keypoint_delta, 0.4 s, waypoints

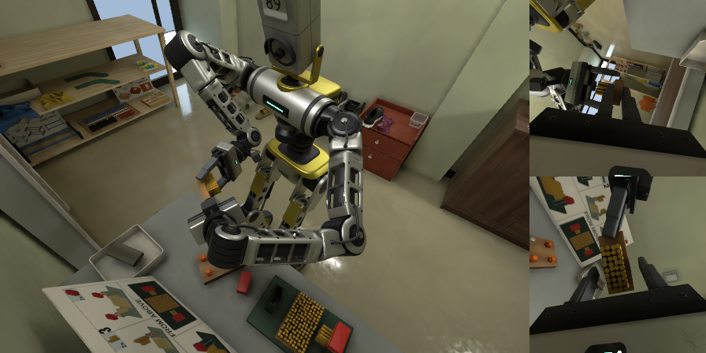R -137 508 432, -52 13 -85, -19 -98 -3, 70. L -115 505 368, -32 50 80, -87 19 -46, 15. Base. Camera 754, 3 73 68, 100 -4 0

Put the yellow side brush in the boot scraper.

R525495535500500500500500500 L500501499513496508487502494 B500500500
